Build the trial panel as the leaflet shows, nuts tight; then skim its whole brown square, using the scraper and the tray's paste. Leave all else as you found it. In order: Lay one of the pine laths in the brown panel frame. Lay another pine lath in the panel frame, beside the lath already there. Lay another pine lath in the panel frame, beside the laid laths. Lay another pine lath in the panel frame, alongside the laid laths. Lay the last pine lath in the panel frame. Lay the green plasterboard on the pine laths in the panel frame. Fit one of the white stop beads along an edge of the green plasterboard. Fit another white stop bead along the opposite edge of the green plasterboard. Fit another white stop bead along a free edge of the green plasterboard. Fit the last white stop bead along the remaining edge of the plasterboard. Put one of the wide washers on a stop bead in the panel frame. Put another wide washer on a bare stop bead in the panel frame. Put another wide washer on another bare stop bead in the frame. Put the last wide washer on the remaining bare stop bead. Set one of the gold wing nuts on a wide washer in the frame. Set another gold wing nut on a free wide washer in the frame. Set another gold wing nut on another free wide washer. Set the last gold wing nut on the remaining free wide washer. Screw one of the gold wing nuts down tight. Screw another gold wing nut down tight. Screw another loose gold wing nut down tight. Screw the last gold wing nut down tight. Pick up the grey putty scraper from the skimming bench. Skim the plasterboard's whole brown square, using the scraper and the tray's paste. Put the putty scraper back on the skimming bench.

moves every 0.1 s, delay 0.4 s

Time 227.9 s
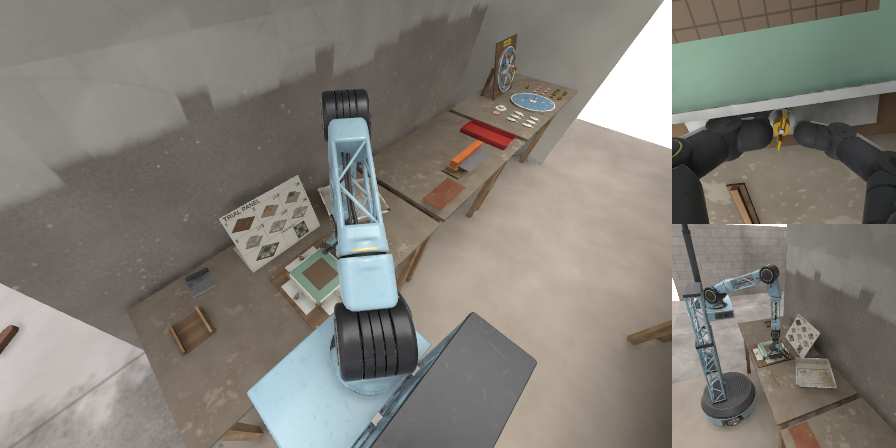C550 R503757419502600503447499585016t500479658i530624658m500518660r470621660e501573404 E457550

R500464500
R500463499
R500475500
hold
R500500500
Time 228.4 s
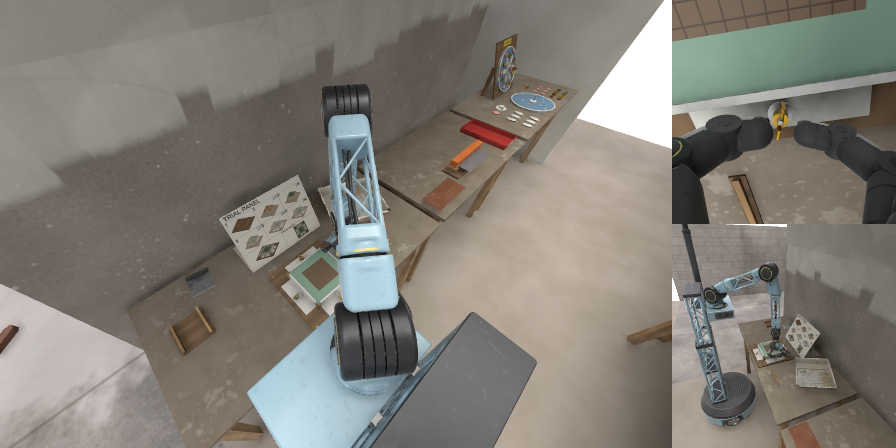C550 R503753419502600503447499585016t500479658i530624658m500518660r470625657e501569402 E457550

hold
Rm500501500
Rt500492508i500497503m500508507r500495504
Rt500472519i500486511m500531519r500485512
Rt500445521i500474517m500549520r500474518
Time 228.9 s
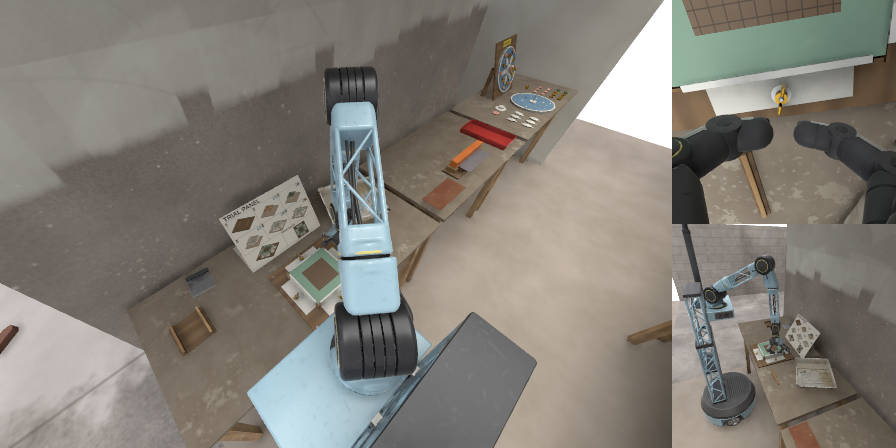C550 R503742418502600503447499585016t500479658i530624658m500518660r470625657e503559397 E457550

Rt500439512i500475515m500558511r500471517
Ri500482509r500478511
Ri500489505
Rt500487496m500512497
Ri500496502
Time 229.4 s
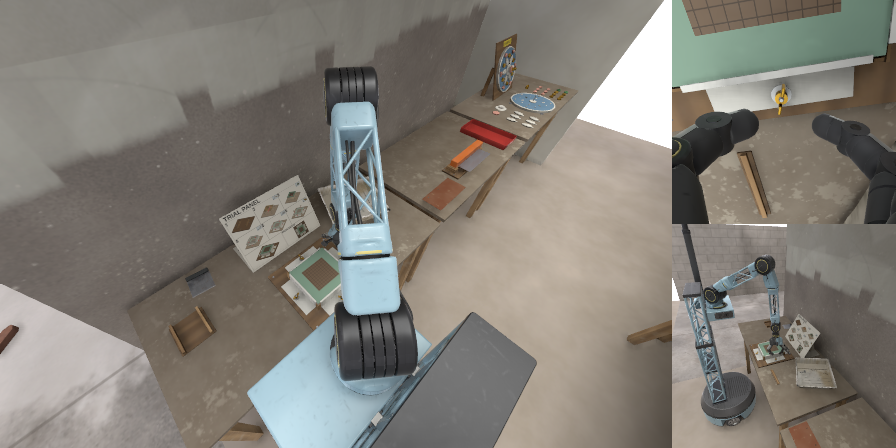C550 R503742419502600503447499585085t500446679i530606671m500554680r470607670e503559397 E457550

R499498502
R496488509502499503500
R493478517504497506500m500501500
R494480518505496509500
R495489516506496511500
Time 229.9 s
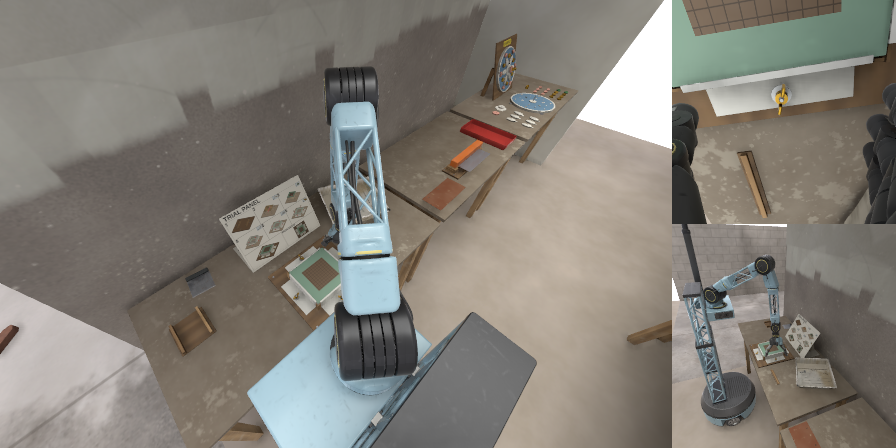C550 R503742419502600503447499585152t500410677i530592678m500588678r470591678e503559397 E457550

R496496514507497512500
R496496514507496513500
R496495513507496513500
R496496514507496513500
R494497517507496513500
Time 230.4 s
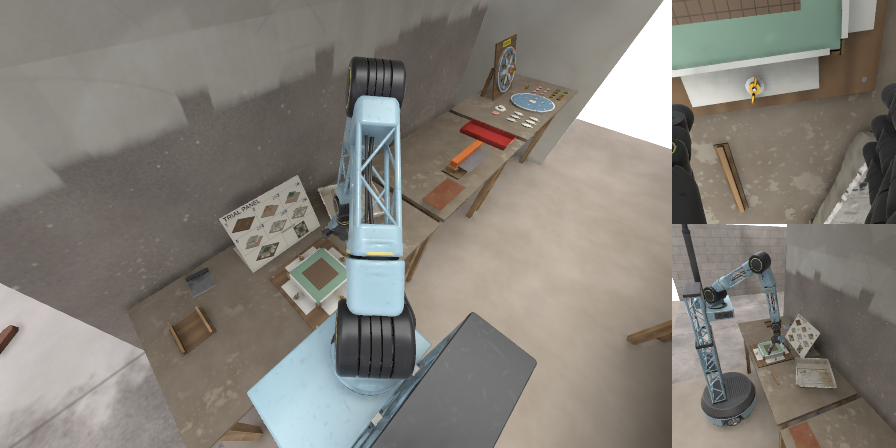C550 R499735426491599509444487582152t500407676i530591678m500591678r470591678e518554395 E457550

R493498519507496513500
R493498521506496513500
R495501515505498510500
R499504507
R498505501501500502500
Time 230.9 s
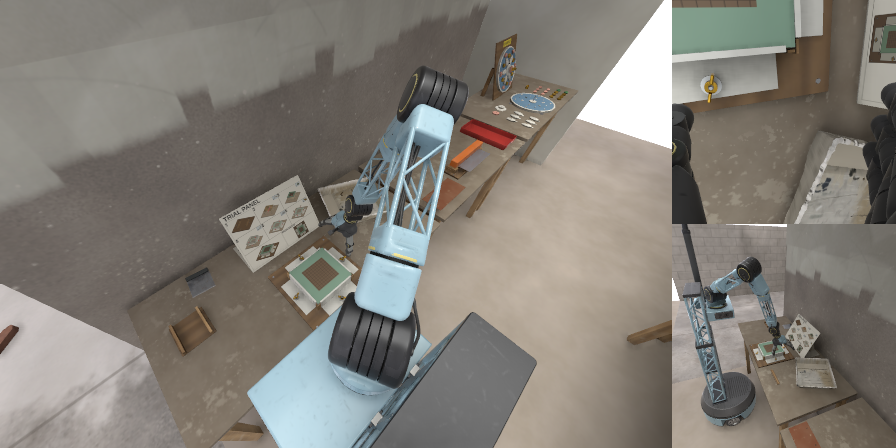C550 R496733434467592520443464574152t500407676i530591678m500591678r470591678e556564391 E457550

hold
hold
hold
R490508499
R482516498
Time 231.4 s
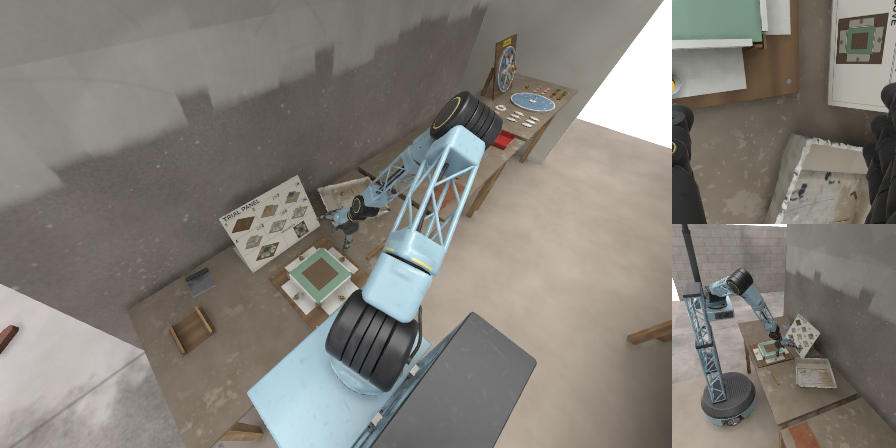C550 R494734440457587524446454570152t500407676i530591678m500591678r470591678e569573389 E457550

R484521498
R495519500
R508512500
R515505500
R516501496
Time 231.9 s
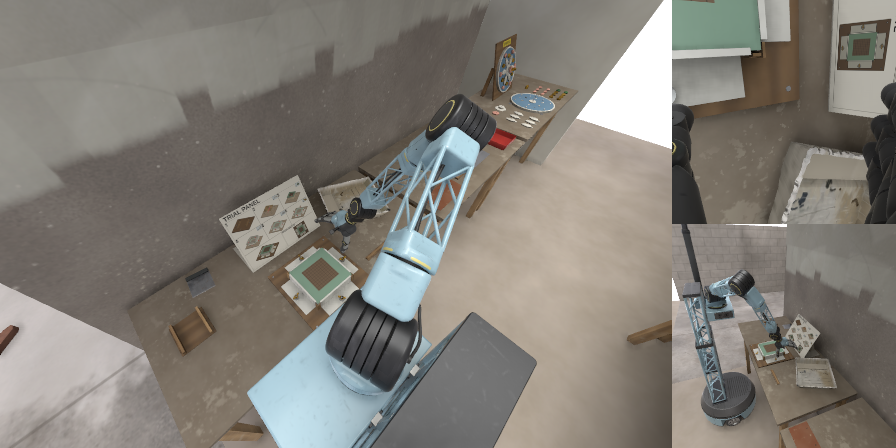C550 R489738439457587524446454570152t500407676i530591678m500591678r470591678e565577393 E457550

R515500491
R512500486500499500500
R508500483t500496499
R501500483
R494500483t500496498
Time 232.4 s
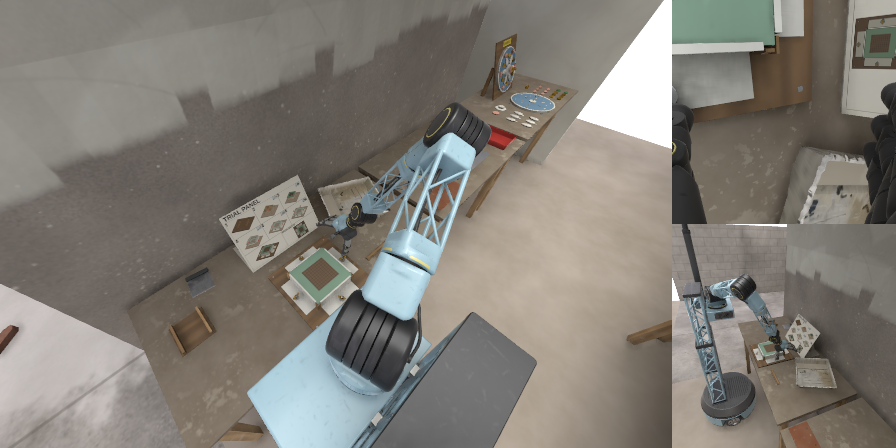C550 R493743439457587524446454570152t500409676i530591678m500591678r470591678e569580393 E457550

R487500486e480492508
R484500490e476493510
R482500497e477497510
R482500502e481498508
R484499509t500502501e485500507
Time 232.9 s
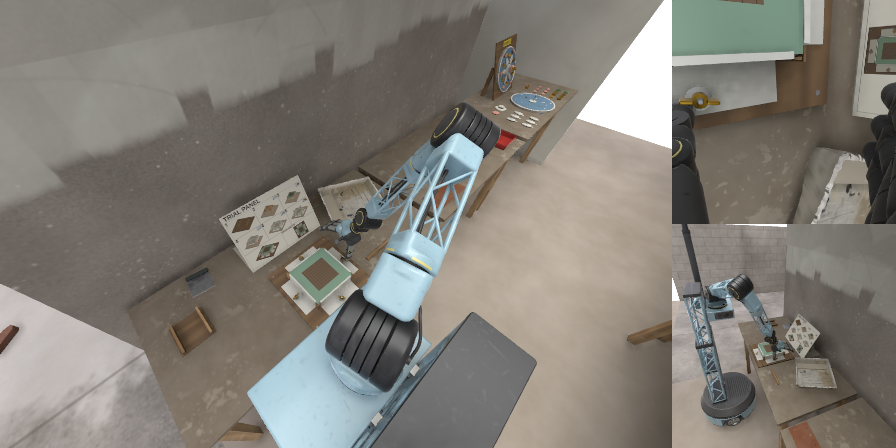C550 R496743431456587524445453569152t500407676i530591678m500591678r470591678e571579391 E457550

R486499513t500503502e489503506
R492500516t500504502e496505504
R498500517t500506503e503506501
R506500517t500506503e510506498
R511500515t500506503e514506496
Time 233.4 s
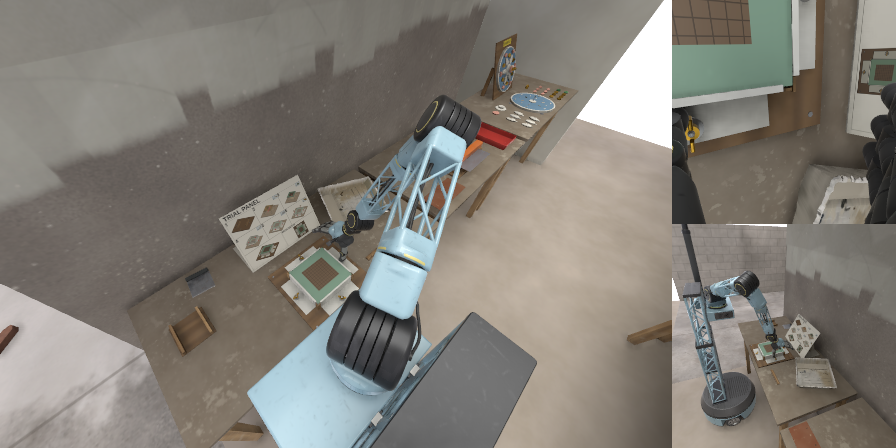C550 R488743430457587523445454570152t500403674i530591678m500590678r470591678e560577395 E457550

R516500510501500500500t500505502e519506493
R518500504
R519501497
R517500493t500498499
R513501488t500495498
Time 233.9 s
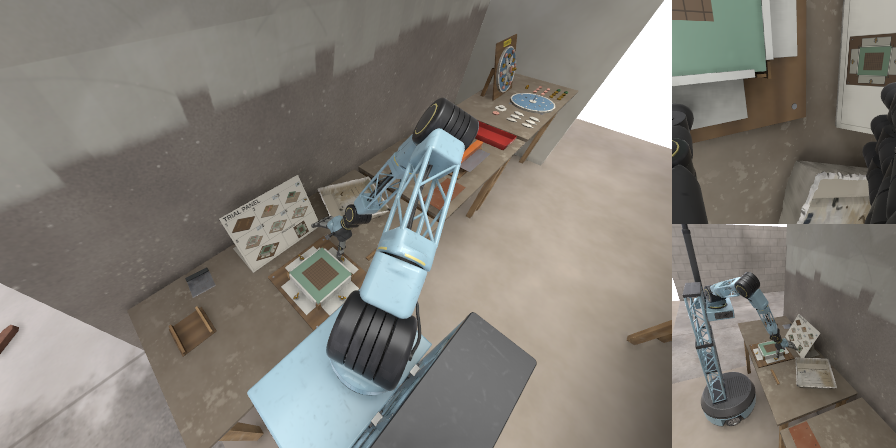C550 R488743439457587523446454570152t500409677i530591678m500591678r470591678e564580395 E457550

R508500484t500494497
R503500482t500492497
R497500482t500492497
R490501484t500493497
R485501488t500495498
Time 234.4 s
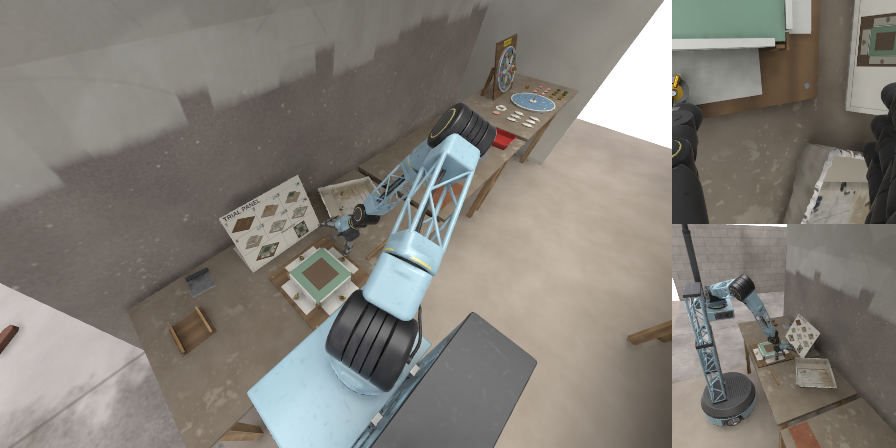C550 R496743436456587524445453570152t500413678i530591678m500590678r470591678e571580391 E457550

R481500495
R481500501t500500499
R483500507t500503501
R486500512t500505502
R491499516t500506503
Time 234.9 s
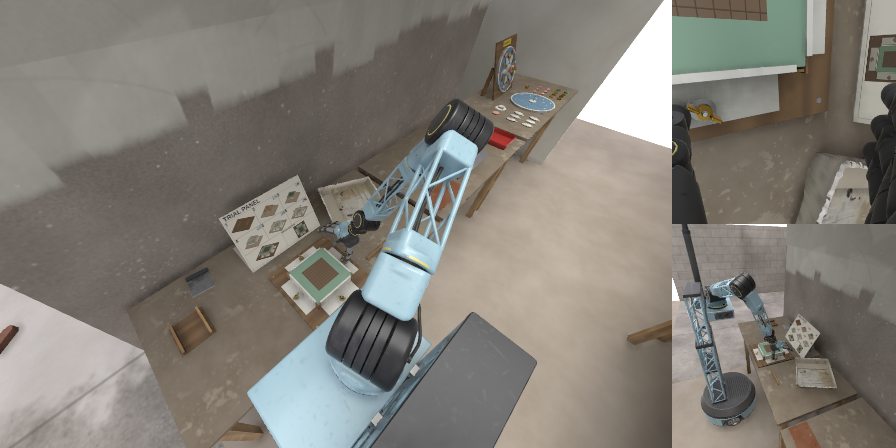C550 R493743429457587524445454569152t500403674i530591678m500590678r470591678e564577394 E457550

R496499517t500507503
R503500517t500508504
R509500515t500507503
R515500511t500506503
R518500506
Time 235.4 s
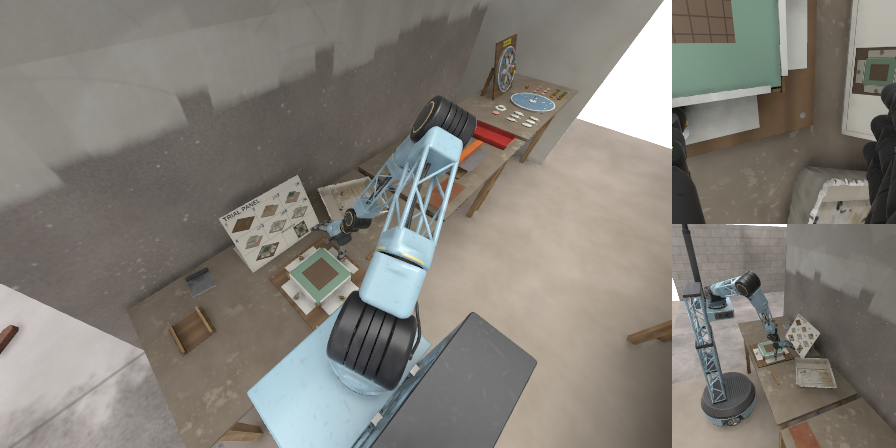C550 R486743434457587523445454570152t500402673i530591678m500590678r470591678e559578396 E457550

R519501499
R518501494t500498499
R515500488t500496498
R510500485t500494498
R504500483t500493497
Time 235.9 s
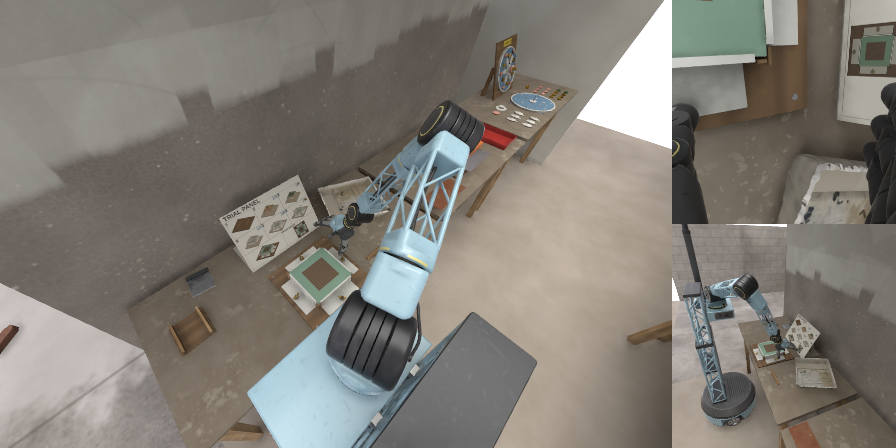C550 R490743439457587524446454570152t500412678i530591678m500590678r470591678e565580394 E457550

R497500482t500493497
R491500483t500494497
R486501487t500494497
R482500493
R481500499
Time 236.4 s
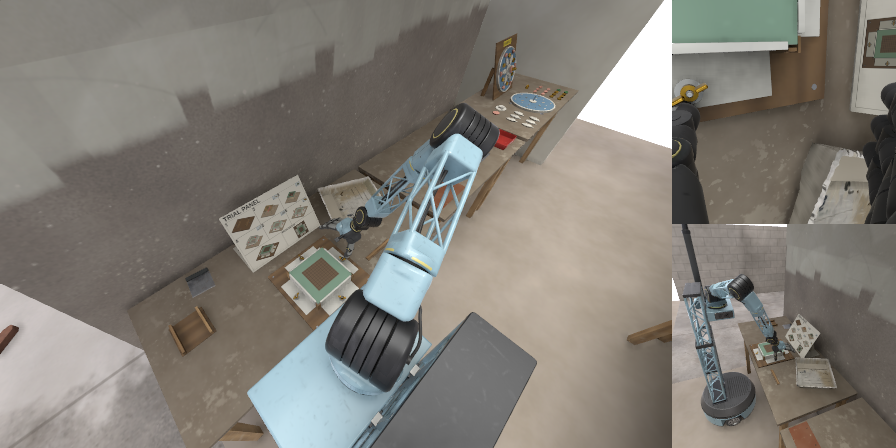C550 R497743433456587524445453569152t500410677i530591678m500591678r470591678e570579391 E457550

R482500506
R485500511t500503501
R489500515t500504502
R495500517t500506503
R502500517t500506504
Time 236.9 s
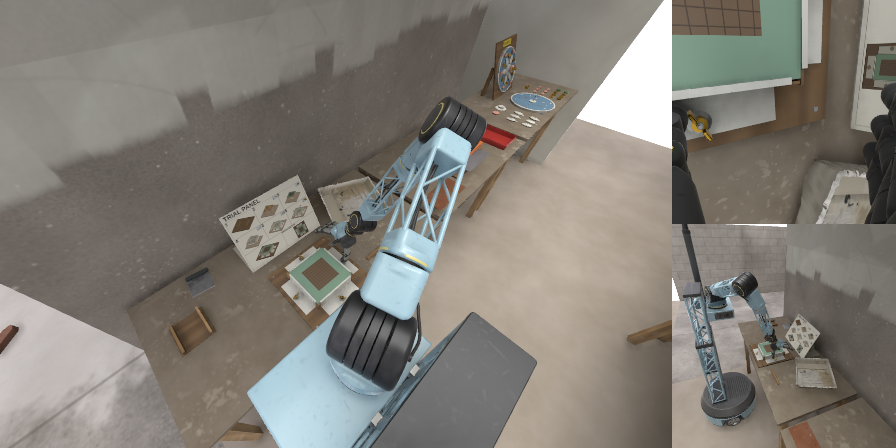C550 R489743429457587524445454570152t500402673i530591678m500590678r470591678e561577395 E457550

R508500516t500507504
R513500512t500506503
R517500508t500505502
R519500500
R519500495
